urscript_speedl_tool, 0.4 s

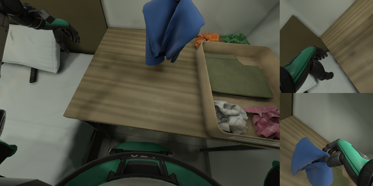R 124 150 436, -1 100 -3, 14 4 99, 2, tips 19 40 123, 30 57 126, 3 58 126, -13 53 123, -27 52 110. L -314 325 439, 0 100 -1, -30 -1 -95, 62, tips 15 -8 125, 21 -85 125, 4 -86 126, -12 -86 122, -27 -88 110. Base. Head 2 52. Camera 1254, -1 87 49, 100 1 0

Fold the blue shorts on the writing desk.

speedl(in_tool([0.000, 0.000, 0.000, 0.00, 0.00, 0.00]), a=5) # right
rq_move(254) # right
set_thumb([0.000, 0.000, 0.000]) # right
set_index([0.000, 0.000, 0.000]) # right
set_middle([0.000, 0.000, 0.000]) # right
set_ring([0.000, 0.000, 0.000]) # right
set_little([0.000, 0.000, 0.000]) # right
speedl(in_tool([0.000, 0.000, 0.000, 0.00, 0.00, 0.00]), a=5) # left
rq_move(89) # left
set_thumb([0.000, 0.000, 0.000]) # left
set_index([0.000, 0.000, 0.000]) # left
set_middle([0.000, 0.000, 0.000]) # left
set_ring([0.000, 0.000, 0.000]) # left
set_little([0.000, 0.000, 0.000]) # left
set_base([0.000, 0.000, 0.000])
set_head([0.00, 0.00])
